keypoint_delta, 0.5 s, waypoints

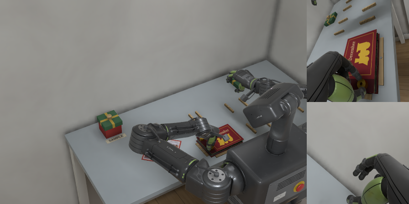R 364 1258 1617, -22 82 53, -52 -55 65, 40, tips 14 19 125, 24 75 125, 6 75 126, -10 40 66, -21 40 59. L 249 1405 1369, 0 100 1, -49 1 -87, 6, tips 14 -32 123, 17 -62 124, 7 -45 69, -10 -41 62, -21 -41 56. Base. Camera 2250, 0 64 77, 100 0 0

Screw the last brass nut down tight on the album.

R500500500497498503502503497t500500500i500500501m501500500r500500500l500500500 L500501500502499506496499496t497482497i506514496m500500499r500500499l500500500 B500500500
